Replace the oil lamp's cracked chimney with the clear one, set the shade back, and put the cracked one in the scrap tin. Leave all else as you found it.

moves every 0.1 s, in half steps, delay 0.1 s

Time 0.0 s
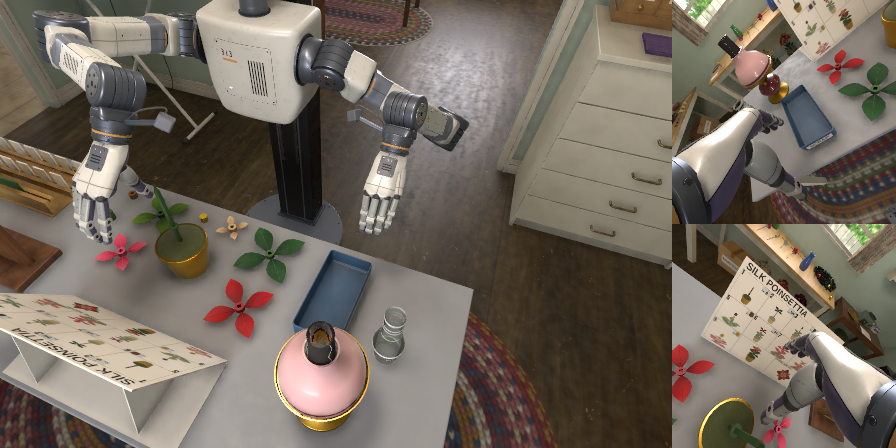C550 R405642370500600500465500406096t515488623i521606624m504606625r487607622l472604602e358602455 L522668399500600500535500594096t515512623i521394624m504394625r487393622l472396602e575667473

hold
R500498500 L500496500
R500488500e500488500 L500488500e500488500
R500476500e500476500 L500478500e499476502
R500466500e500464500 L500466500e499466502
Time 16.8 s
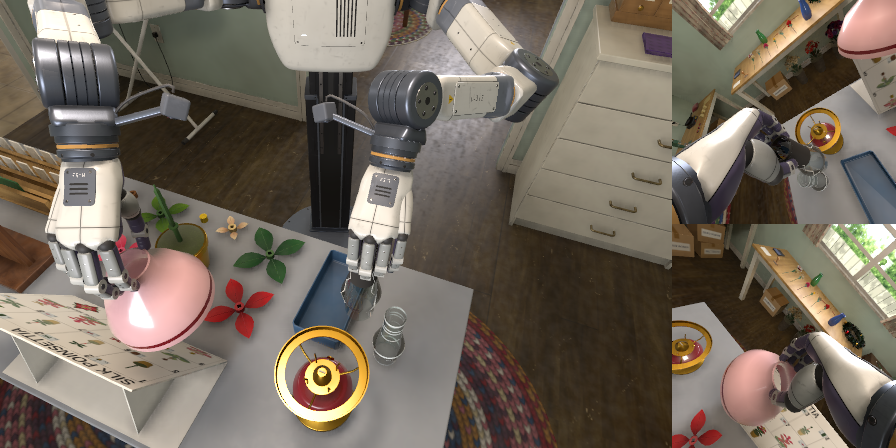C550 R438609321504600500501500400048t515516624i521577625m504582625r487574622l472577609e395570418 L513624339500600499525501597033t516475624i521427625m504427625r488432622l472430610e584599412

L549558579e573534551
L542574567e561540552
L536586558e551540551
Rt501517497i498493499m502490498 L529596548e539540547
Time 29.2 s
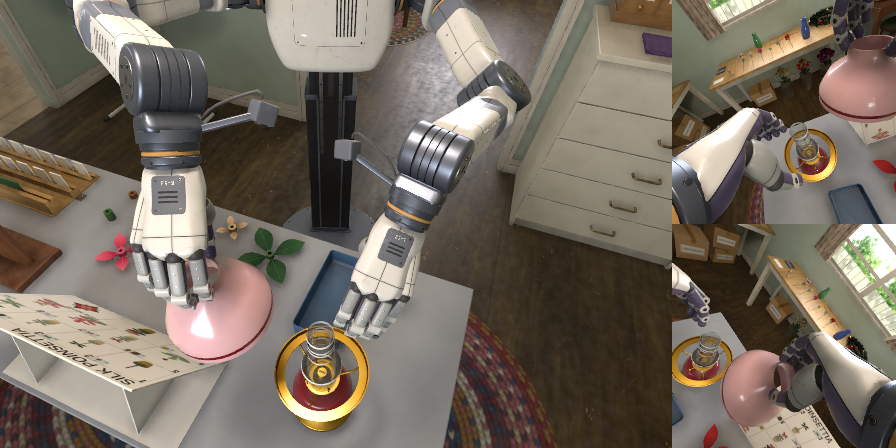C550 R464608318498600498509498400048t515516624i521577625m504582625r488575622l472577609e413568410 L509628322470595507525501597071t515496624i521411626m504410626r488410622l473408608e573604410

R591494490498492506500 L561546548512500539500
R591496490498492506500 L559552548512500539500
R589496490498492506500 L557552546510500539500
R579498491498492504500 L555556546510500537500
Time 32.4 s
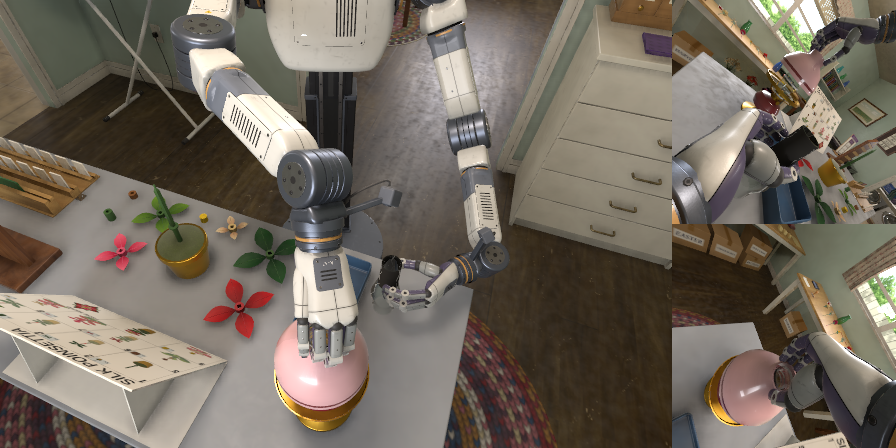C550 R499638312487599493529497404048t515516624i521577625m504582625r488575622l472577609e448583404 L531681363403505525525500597047t515483624i521421626m504421625r488422622l472420609e582653451

R500540500 Lt500490500i500513500m500512500r500513500l500512500
R500524500 Lt500497499i500504499m500499500r500502499l500504500
R500512502 Lt501483496i500505498m500500499r500504499
Lt502471492i499509497m500502498r500505498
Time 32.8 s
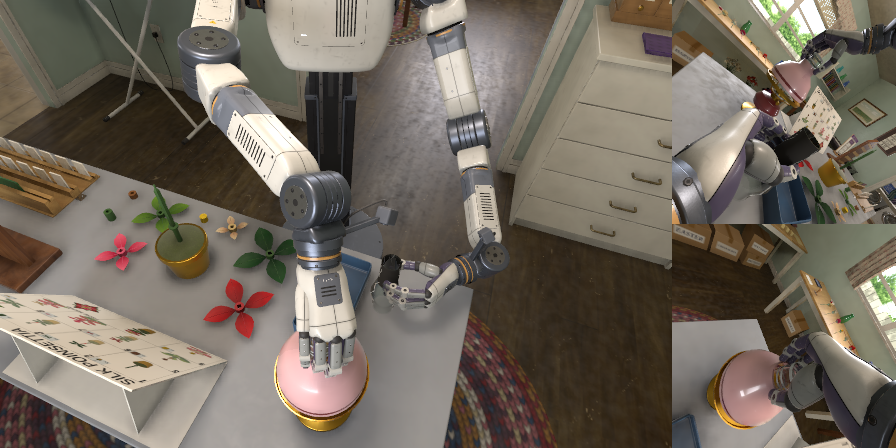C550 R499646312487599493529497404048t515516624i521577625m504582625r488575622l472577609e449588405 L531681363403505525525501597038t515483625i521430626m504429626r487429622l472431609e582653451

L500500502502500500500t503467490i499514496m500507498r500504499l500501500
Lt502470491r501505498
Lt502469491i500517496m500509498r501506498
Lr501505499
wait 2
R500496502
hold
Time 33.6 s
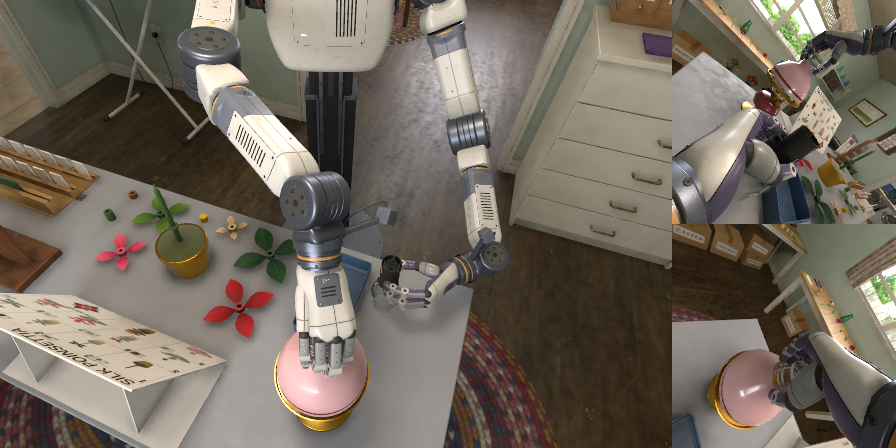C550 R499646312487599493529497404048t515516624i521577625m504582625r488575622l472577609e449588405 L531681363403505525525500597035t516479624i521429626m504429625r488428622l472430609e582653451

hold
hold
R500500500
R500506500
R500508502
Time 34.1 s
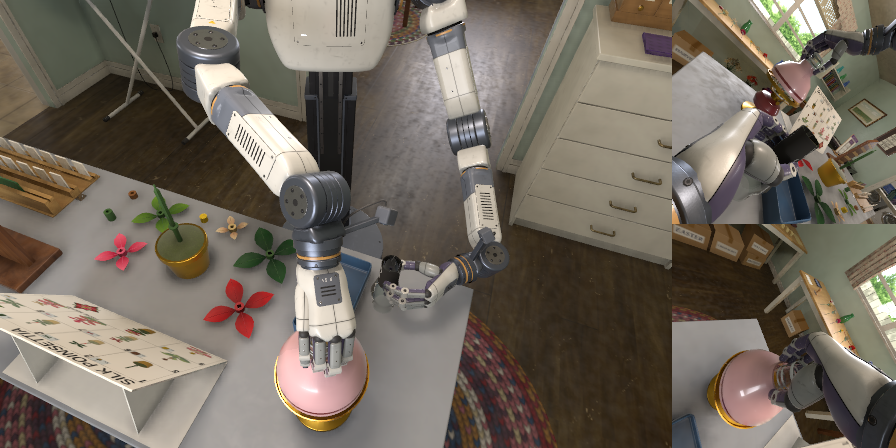C550 R499646312487599493529497404048t515516624i521577625m504582625r488575622l472577609e448588405 L531681363403505525525500597035t516479624i521429626m504429625r488428622l472430609e582653451

R500510502 Lt501469490m501508497l501502500
R500510500e504514500
R500510500e504518500
R500508502
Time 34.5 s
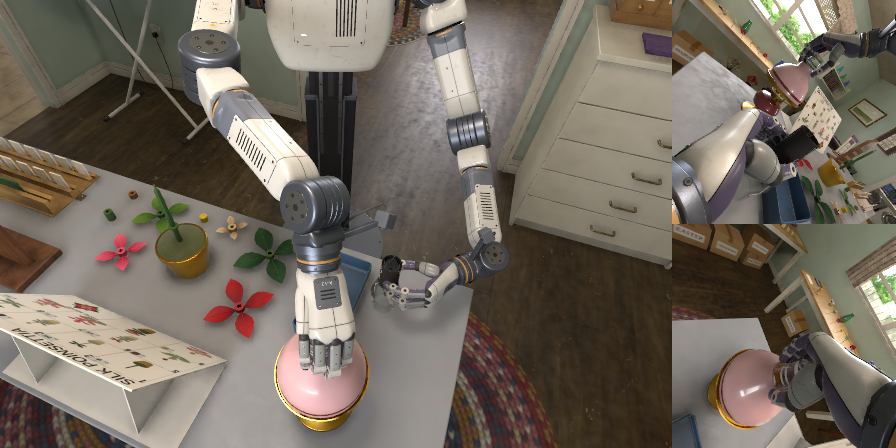C550 R499648312487599493529497404048t515516624i521577625m504582625r488575622l472577609e449590405 L531681363403505525525500597035t516479624i521429626m504429625r488428622l473430609e582653451

R500504500 L500500500
R500504500
hold
Rt499517497i499495500m501491498
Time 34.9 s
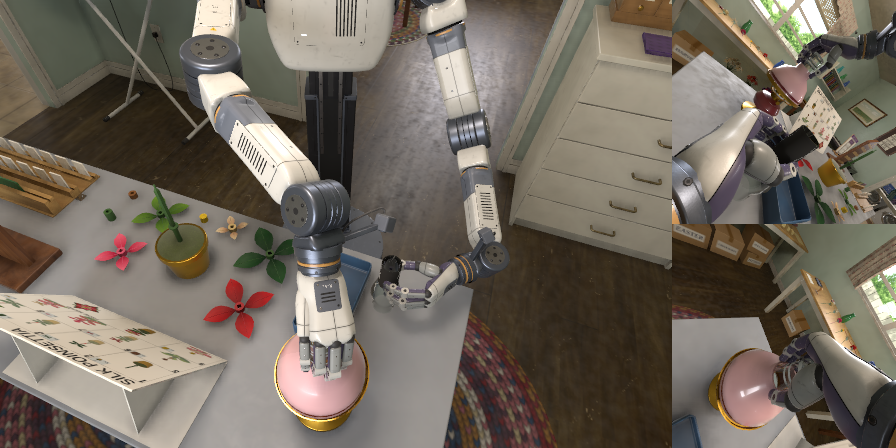C550 R499650312487599493529497404048t515516624i521577625m504582625r488575622l472577609e449591405 L531681363403505525525500597035t516479624i522429626m504429625r488428622l473430610e582653451

R500498500
hold
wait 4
R500500500t500511499i499497500m501494499r500498500 L500492500
Rt500502500i500499500m500499500r500499500 L500484500498500500500
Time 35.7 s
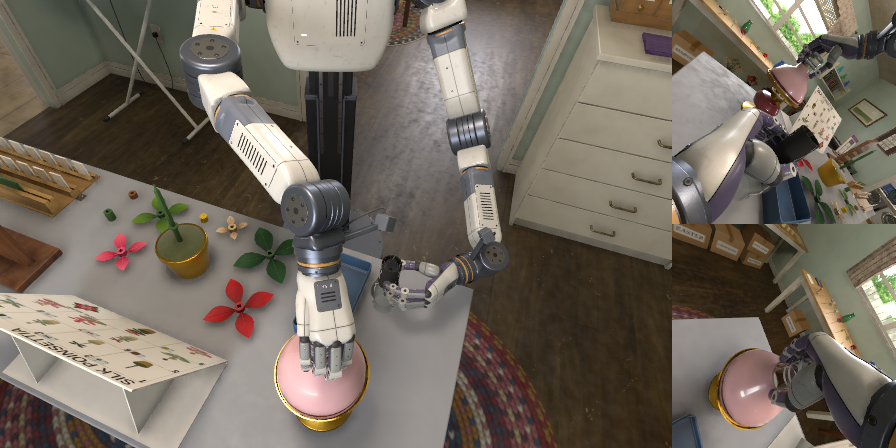C550 R499650312487599493529497404048t515516624i521577625m504582625r488575622l472577609e449591405 L531681363403505525525500597035t516479624i521429626m504429625r488428622l473430610e582653451

Rt500498500i500502500m500502500r500502500l500502500 L500472500494504498500
Rt500496500i500504500m500504500r500504500l500504500 L498466500488508493500
R500490502t500491500i500509500m500508500r500512500l500510500 L494468500481514491500t500470490i499517495
R500476502t500480500i500520500m500519500r500520500l500519497 L490476503477518488500
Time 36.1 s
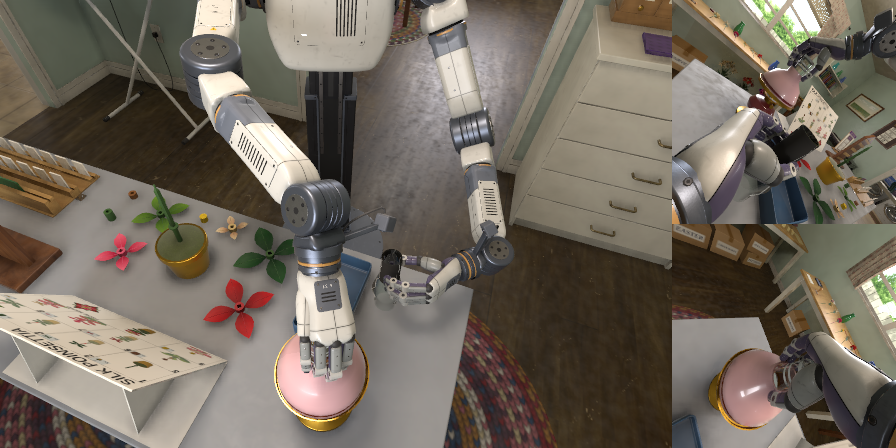C550 R499649313487599493529497404055t515513625i521580626m504585625r488578622l472580609e449591405 L531675364405510529529505595035t516479624i521429626m504429625r488428622l473430610e584652451

R500454500t500483500m500513500l500516496 L484480503473520486500
R500436500t500490499i500510499m500506499r500512500 L482484505471522484500
R496424504502502500500l500503499 L480486507471522486500
R485422511502504498500m500499500 L479490509471522486500
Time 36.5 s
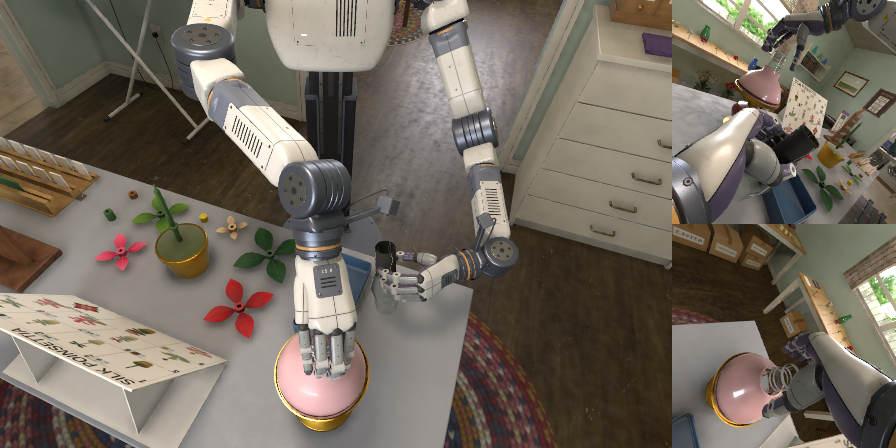C550 R499639313487599493528497404089t515495625i521598625m504599625r488598622l473596607e447587404 L528672365412527539545520587035t516479624i521429626m504429625r488428622l473430610e584649446

R466430524502508496500 L480492507473520486500
R444442536503512492500 L478494507471520484500
R423464549503514490500 L477496509471522484500
R412482556503514490500 L477496509471522486500
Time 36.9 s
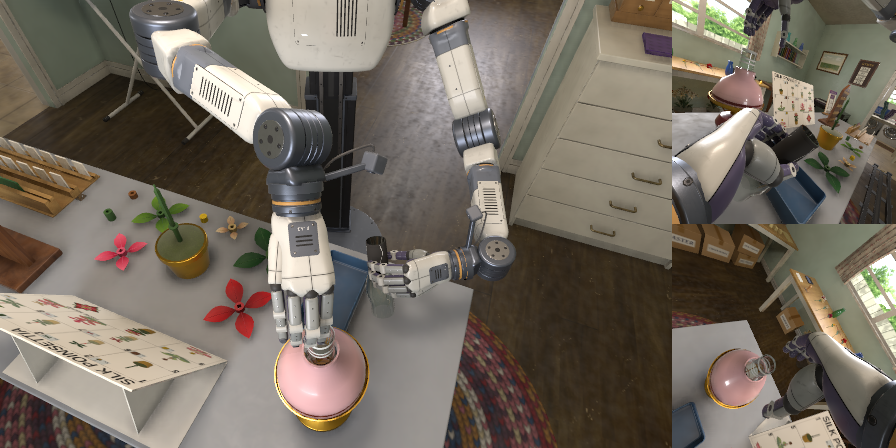C550 R491625319490599495522497402089t515495624i521599625m504598625r488599622l472599605e435577404 L524672367423545544560532573035t516479624i521429626m504429625r488428622l473430610e583647441

R406492562505514492500 L477498509471520486500
R408498562505514492500 L477498509473520486500
R408500562505514490500 L479502511473522486500
R408502562505514490500 L479502511471522486500
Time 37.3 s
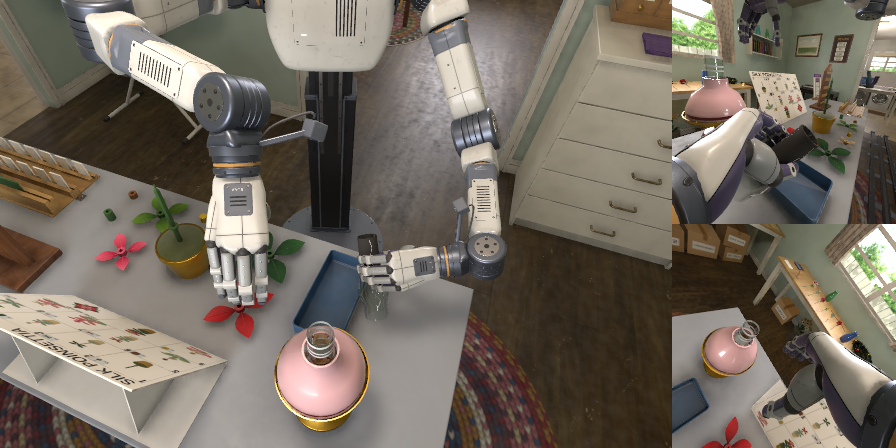C550 R471623332496600497511498401089t515495624i521599625m504598625r488599622l472599605e409575410 L519672369435562544574538555035t516479624i521429626m504429625r488428622l473431610e582644438

R414502559505514492500 L477502509471520484500e503488490
R425500551505512492500 L477504509471520484500
R450500535504508494500 L481504509471520486500
R473502518 L481506511473522486500
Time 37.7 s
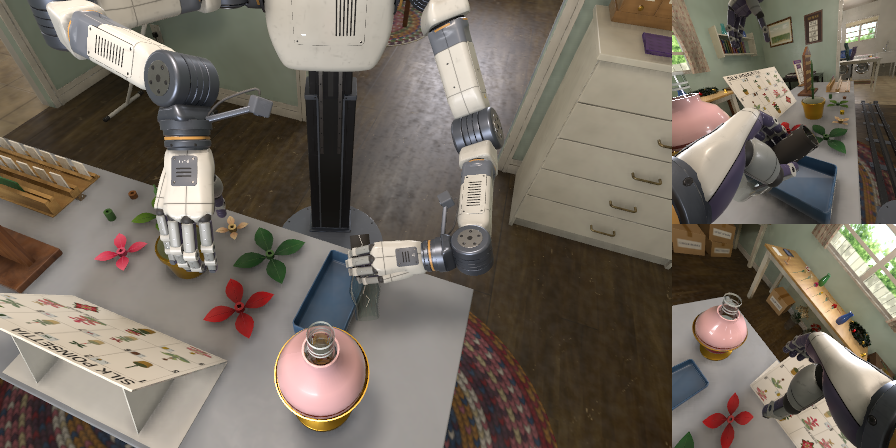C550 R454623344503600499502499400089t515495624i521599625m504598625r488599622l472599605e389575421 L515674371450578538586539533035t516479624i521429626m504429625r488428622l473431610e581642436

R492502507502502500500 L481508511473522486500
L481508509471520486500
R500502500 L481510509471520486500
L483510509471520486500t499470491l499501499
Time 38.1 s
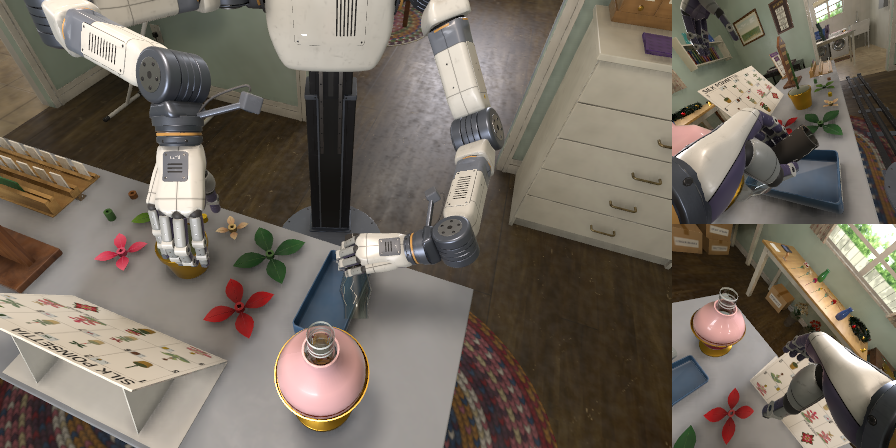C550 R452623345503600500500500400089t515495624i521599625m504598625r488599622l472599605e386575424 L512676372464589527593534511035t516479624i521429626m504429625r488428622l473431610e580641434

L483512511471520486500
L485512509471520484500
L485516509471522484500
L488516507473522486500
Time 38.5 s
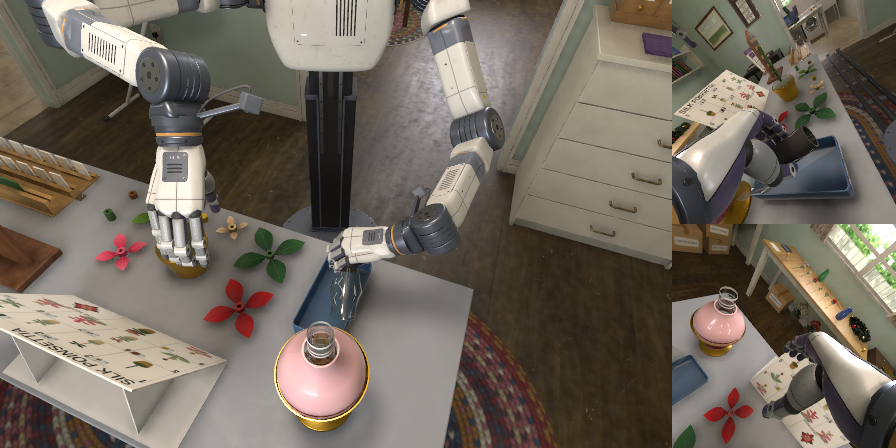C550 R452623346503600500500500400089t515495624i521599625m504598625r488599622l472599605e386575424 L509679374478597511597523489035t515479624i521430626m504429625r488428622l472431609e580641434

L489516509473520486500
L492518507471520486500
L494522508473520486500
L494524506477518488500
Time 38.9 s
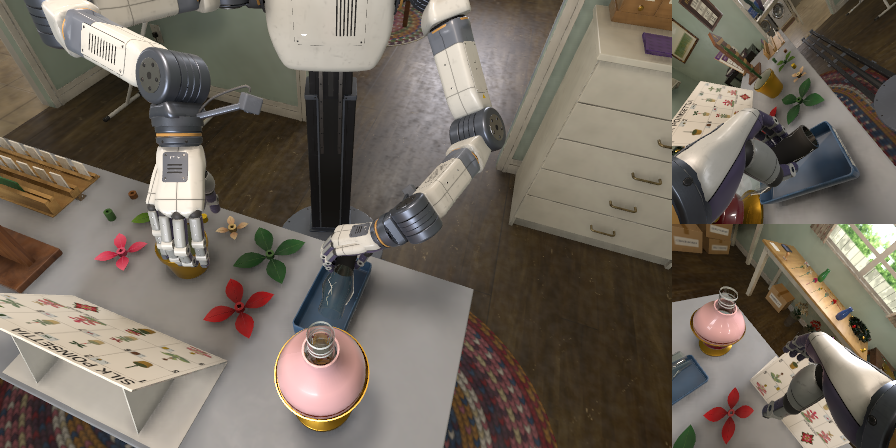C550 R452623345503600500500500400089t515495624i521599625m504598625r488599622l472599605e386575424 L507684375489599493595509471035t515479624i521430626m504429625r488428622l472431609e580641434

L496522504482512493500
L498518502488508495500
L500510500
L500504500
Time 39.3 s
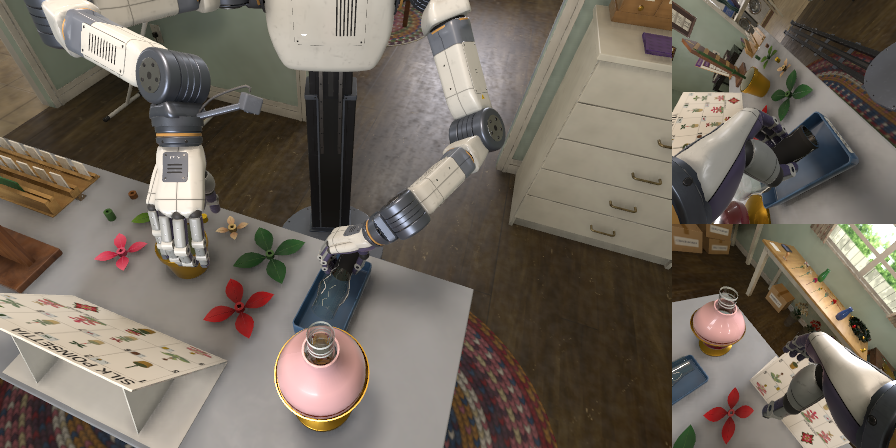C550 R452623345503600500500500400089t515495624i521599625m504598625r488599622l472599605e386575424 L506688375493598482593500462035t515479624i521430626m504429625r488428622l472431609e580642435

hold
hold
hold
L500506500
L498516498
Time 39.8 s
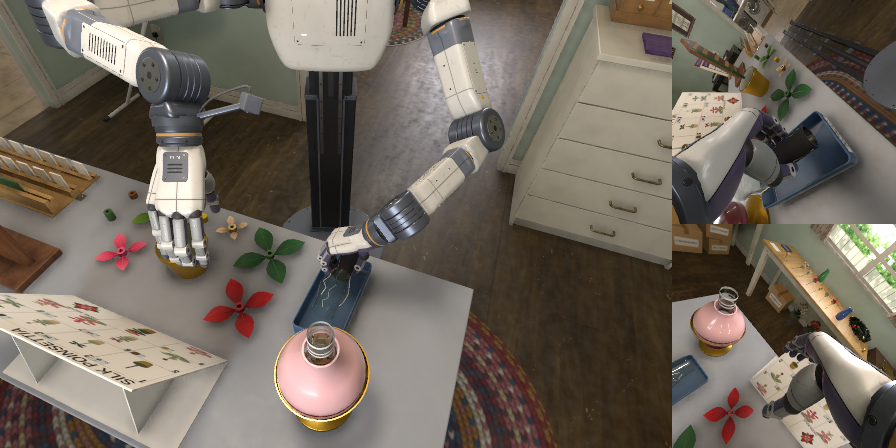C550 R452623345503600500500500400089t515495624i521599625m504598625r488599622l472599605e386575424 L506689375493598482593500462035t515479624i521430626m504429625r488428622l472431609e580642435

L496530498
L496542498t501470491r499505498l501501500
L498548498
L500544500
